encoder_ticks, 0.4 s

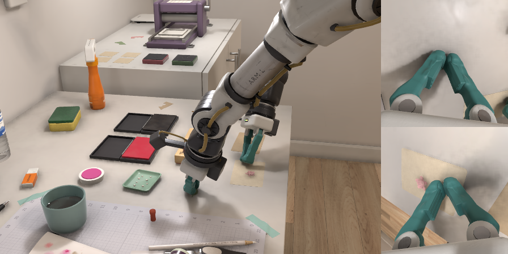R joints 10 75 32 92 23 6 -51, 479 49 16, 17 54 -82, 45 -79 -42, 0. L joints 29 77 32 78 -31 20 -6, 573 174 15, 29 -27 -92, -23 -95 20, 0. Torso joints 686. Camera 401 852 476, 22 -87 -43, -97 -23 -3
2159,2903,2415,3098,2312,2116,1471,0,2374,2925,2414,2934,1691,2271,1977,0,686

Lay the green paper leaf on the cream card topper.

2122,2912,2406,3064,2321,2123,1489,0,2363,2916,2405,2954,1693,2256,1992,0,685
